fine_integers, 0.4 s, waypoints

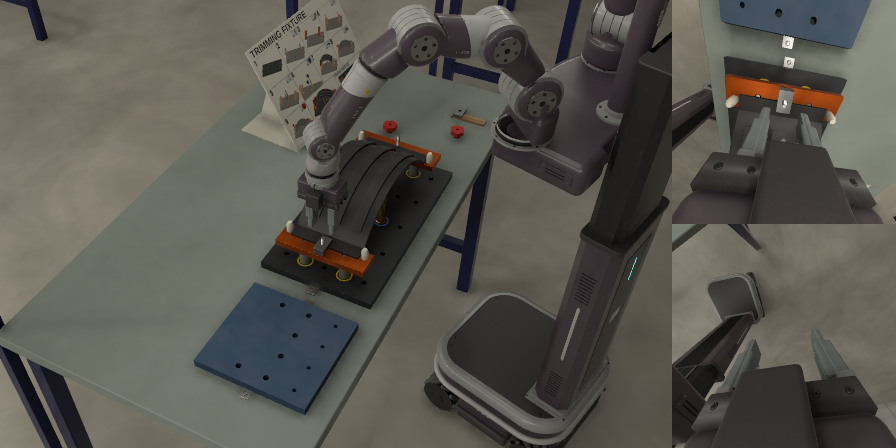R 76 -440 302, 0 -1 -100, 0 -100 1, 74. L 300 550 163, -1 0 -100, 97 25 0, 40. Base. Camera -531 1424 1320, 48 -53 -69, -74 -67 0
7571,-43978,30196,31328,-50,15,7376,29975,54990,16323,-19203,-24813,48,3970,0,0,0

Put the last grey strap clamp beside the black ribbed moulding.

7549,-44036,30179,31344,-49,23,7376,31519,46978,20087,-23162,-21135,63,3970,1,12,0
